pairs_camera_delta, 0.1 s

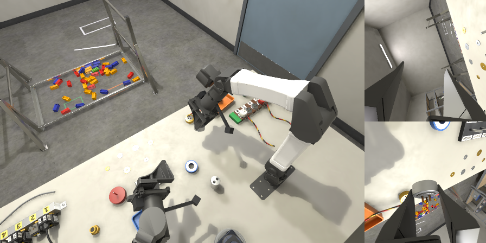R 75 19 748, -47 54 70, -69 27 -67, 44. L -72 156 586, -28 -71 65, -43 69 58, 74. Camera 752, -7 -56 -83

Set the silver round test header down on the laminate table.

R: position x=+17 y=-9 z=+26 rotation rx=+11.6 ry=-1.6 rz=-4.4 grip=-10 | L: position x=+0 y=+0 z=+0
